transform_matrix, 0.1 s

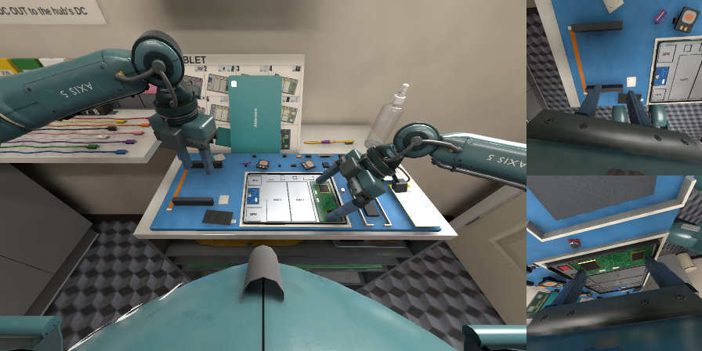R 385 -161 32, 0 57 -82, -100 0 0, 104. L 407 149 116, 0 0 -100, -28 -96 0, 45. Base. Head 0 46. Camera 110 0 389, 70 0 -72, 0 -100 0
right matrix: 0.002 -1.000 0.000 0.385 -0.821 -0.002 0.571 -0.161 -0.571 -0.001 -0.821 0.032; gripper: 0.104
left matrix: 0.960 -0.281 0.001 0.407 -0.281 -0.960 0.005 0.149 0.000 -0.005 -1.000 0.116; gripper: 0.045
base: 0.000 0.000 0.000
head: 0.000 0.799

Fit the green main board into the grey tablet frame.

right matrix: 0.002 -1.000 0.000 0.385 -0.821 -0.002 0.571 -0.161 -0.571 -0.001 -0.821 0.031; gripper: 0.110
